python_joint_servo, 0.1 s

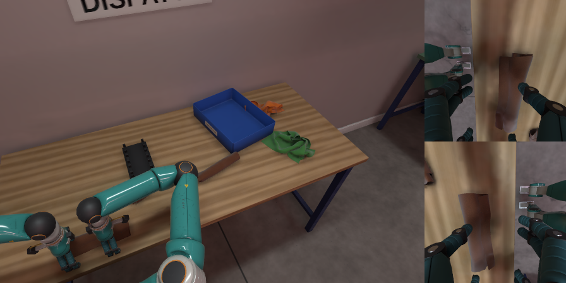R joints 106 48 -62 130 92 -99 -76, 356 -56 74, 9 0 -100, -100 1 -9, 79, tips 0 -49 145, 12 48 147, -12 47 147. L joints 131 58 -91 131 -79 74 99, 360 75 74, 9 1 -100, 100 0 9, 79, tips 0 49 145, 12 -48 147, -12 -48 147. Torso joints 410. Base. Camera -136 -221 977, 63 -28 -72, -39 -92 1
right.servo_j([1.841, 0.845, -1.074, 2.261, 1.614, -1.729, -1.320])
right.gripper.move(0.079)
right.move_thumb(0.000, -0.049, 0.145)
right.move_index(0.012, 0.048, 0.147)
right.move_middle(-0.012, 0.047, 0.147)
left.servo_j([2.285, 1.013, -1.593, 2.293, -1.386, 1.295, 1.724])
left.gripper.move(0.079)
left.move_thumb(0.000, 0.049, 0.145)
left.move_index(0.012, -0.048, 0.147)
left.move_middle(-0.012, -0.048, 0.147)
torso.move(0.410)
base.move(0.000, 0.000, 0.000)

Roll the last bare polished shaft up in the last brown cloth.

right.servo_j([1.851, 0.843, -1.079, 2.208, 1.574, -1.731, -1.374])
right.move_middle(-0.012, 0.048, 0.147)
left.servo_j([2.283, 1.006, -1.591, 2.239, -1.414, 1.305, 1.687])
left.gripper.move(0.080)
